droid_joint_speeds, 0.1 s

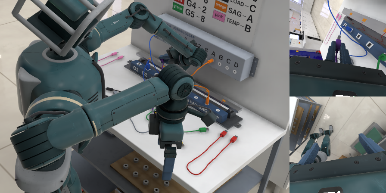R joints 7 123 20 109 -49 102 -153, 312 -366 412, 0 0 -100, 0 -100 0, 110. L joints 103 47 -134 72 79 -115 -104, 410 532 169, -58 68 -46, 52 -13 -85, 13. Torso joints 486. Base. Camera 171 -1109 1090, 9 82 -56, 100 -5 8

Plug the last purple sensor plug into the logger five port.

[0.00, 0.00, 0.00, 0.00, 0.00, 0.00, 0.00, 0.00, 0.09, -0.10, -0.31, 0.48, -0.66, 0.10, -0.54, 1.00, 0.000, 0.000, 0.000, 0.00]
